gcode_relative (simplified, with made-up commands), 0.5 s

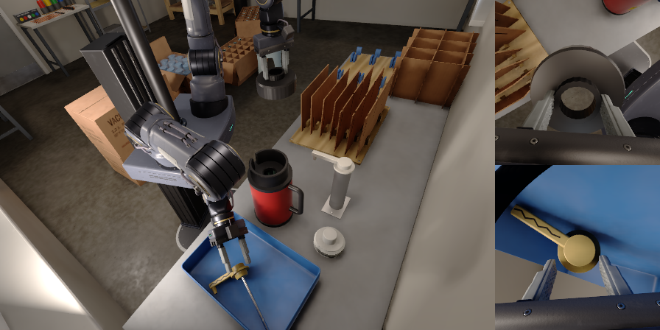R 339 -412 798, 48 -70 -53, 59 70 -40, 56. L 364 93 1138, 0 0 -100, -81 -58 0, 58. Base. Camera 548 -658 1536, -29 62 -72, 95 28 -14

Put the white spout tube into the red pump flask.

T1 G91 G1 X-1.2 Y1.8 Z26.6
T2 G91 G1 X0.0 Y0.0 Z0.0 A0.0 B0.0 C0.0 S47.7
